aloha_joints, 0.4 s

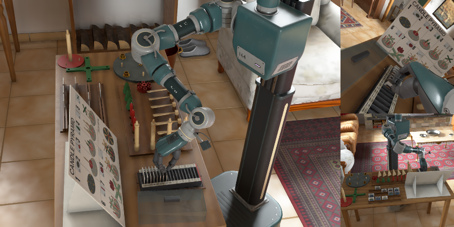R joints 80 11 -113 103 38 -91 125, 485 58 70, 6 -3 -100, 94 -35 7, 4, tips 16 37 124, 24 56 125, 7 55 125, -10 43 56, -22 42 51. Torso joints 709. Base. Camera 1134 878 1155, -48 -61 -63, -81 59 5
[1.389, 0.183, -1.976, 1.806, 0.663, -1.592, 2.184, 0.04, 0.016, 0.037, 0.124, 0.024, 0.056, 0.125, 0.007, 0.055, 0.125, -0.010, 0.043, 0.056, -0.022, 0.042, 0.051, 0.709, 0.000, 0.000, 0.000]

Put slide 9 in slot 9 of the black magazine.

[1.459, 0.216, -1.943, 1.876, 0.725, -1.622, 2.169, 0.21, 0.015, 0.029, 0.124, 0.024, 0.064, 0.125, 0.007, 0.065, 0.125, -0.010, 0.041, 0.064, -0.021, 0.039, 0.057, 0.708, 0.000, 0.000, 0.000]
